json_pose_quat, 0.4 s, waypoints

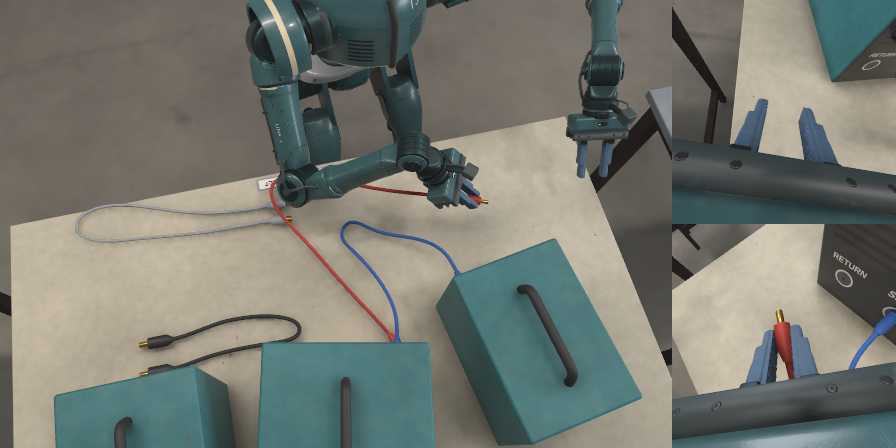R 485 25 168, 42 53 -73, 79 -62 0, 16. L 543 284 173, 68 -28 -68, -39 -92 -1, 36. Base. Camera 820 -432 1323, -33 14 -93, 43 90 -2
{"right": {"position": [0.485, 0.025, 0.168], "rotation": [0.158, -0.837, -0.407, -0.330], "gripper": 0.016}, "left": {"position": [0.543, 0.284, 0.173], "rotation": [0.077, 0.898, -0.185, 0.393], "gripper": 0.036}, "base": [0.000, 0.000, 0.000]}

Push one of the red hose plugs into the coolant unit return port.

{"right": {"gripper": 0.000}}
